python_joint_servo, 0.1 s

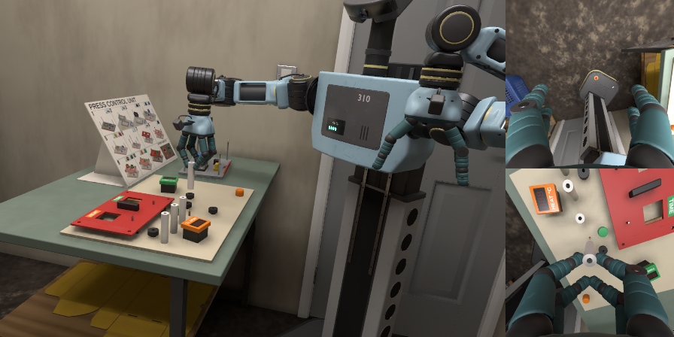R joints 75 61 -69 115 -93 100 -61, 433 -244 960, 1 0 -100, 39 -92 0, 11, tips 18 -14 131, 19 14 131, -19 5 128, -19 -6 128. L joints 129 85 -96 133 -63 111 -9, 301 301 1091, 0 0 -100, 48 -88 0, 112, tips 19 66 131, 19 -66 131, -19 -66 131, -19 66 131. Torso joints 670. Base. Camera 896 601 1237, -59 -76 -28, -80 59 9
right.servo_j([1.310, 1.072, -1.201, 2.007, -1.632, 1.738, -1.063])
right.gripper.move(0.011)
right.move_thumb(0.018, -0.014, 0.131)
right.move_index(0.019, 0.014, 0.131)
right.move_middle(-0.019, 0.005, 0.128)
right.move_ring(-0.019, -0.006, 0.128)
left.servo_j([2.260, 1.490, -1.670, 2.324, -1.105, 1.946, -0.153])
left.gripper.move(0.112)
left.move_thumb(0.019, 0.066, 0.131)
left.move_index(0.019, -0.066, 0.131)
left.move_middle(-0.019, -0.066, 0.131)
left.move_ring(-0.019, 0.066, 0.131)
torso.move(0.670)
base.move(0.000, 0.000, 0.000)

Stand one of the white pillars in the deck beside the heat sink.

right.servo_j([1.326, 1.068, -1.191, 2.002, -1.614, 1.761, -1.063])
right.gripper.move(0.000)
right.move_thumb(0.018, -0.003, 0.126)
right.move_index(0.019, -0.004, 0.123)
right.move_middle(-0.019, -0.003, 0.124)
right.move_ring(-0.019, 0.003, 0.124)
